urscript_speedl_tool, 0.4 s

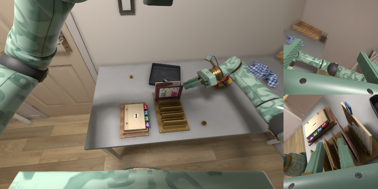R 227 440 377, -87 48 -10, 12 41 90, 26. L 117 20 225, 99 7 15, 17 -23 -96, 110. Base. Head 0 54. Camera 595, 0 81 59, 100 0 0

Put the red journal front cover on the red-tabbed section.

speedl(in_tool([-0.007, 0.072, -0.049, 0.09, -0.45, -0.54]), a=5) # right
rq_move(196) # right
speedl(in_tool([0.000, -0.001, 0.001, 0.00, 0.00, 0.00]), a=5) # left
rq_move(0) # left
set_base([0.000, 0.000, 0.000])
set_head([0.00, 0.00])
